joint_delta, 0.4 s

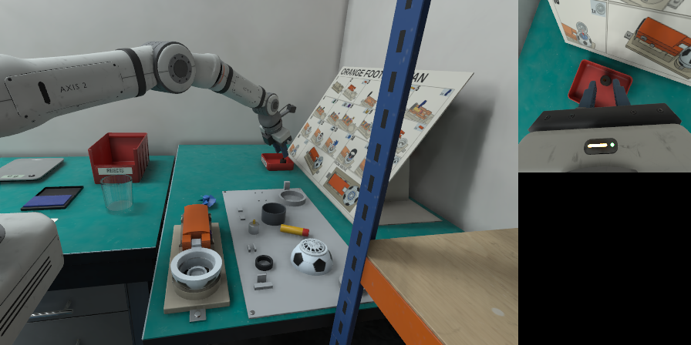R joints 49 73 38 1 34 -165, 641 -660 58, 38 -42 -82, -87 -46 -17, 30. Torso joints 496. Base. Camera -334 -360 359, 91 -20 -36, -20 -98 5

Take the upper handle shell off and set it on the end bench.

R510378632504537647500 B500500500
